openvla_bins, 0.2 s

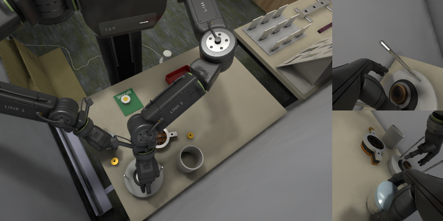R -217 116 676, -10 41 91, 87 48 -12, 49, tips 13 7 104, 20 69 105, 5 69 105, -8 35 47, -18 35 43. L -75 213 605, -10 42 90, -21 -89 39, 81, tips 13 11 103, 20 -88 105, 5 -89 106, -9 -34 56, -18 -33 50. Base. Camera 722, 10 -42 -90

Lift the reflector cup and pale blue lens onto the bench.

127 129 132 128 128 128 109 128 128 128 128 128 128 128 128 128 128 128 128 128 128 128 127 128 128 129 128 128 255 128 128 128 128 128 128 128 128 128 128 128 128 128 128 128 128 128 128
